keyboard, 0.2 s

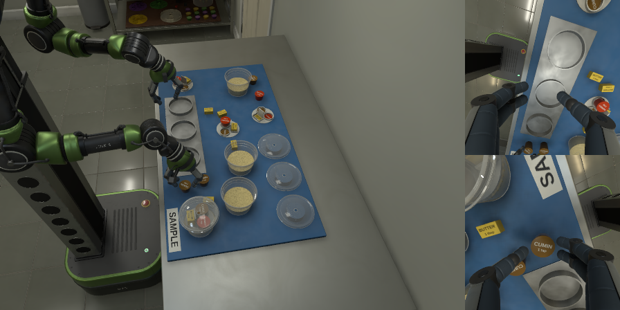R -142 931 626, 0 100 0, -98 0 18, 44, tips 0 -31 145, 12 30 147, -12 30 147. L -227 837 940, 0 100 -1, 94 0 35, 45, tips 0 31 145, 12 -30 146, -12 -31 147. Base. Camera 985, 1 78 63, 100 -2 0

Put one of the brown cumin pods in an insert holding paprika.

R> a1 f7 L> x1
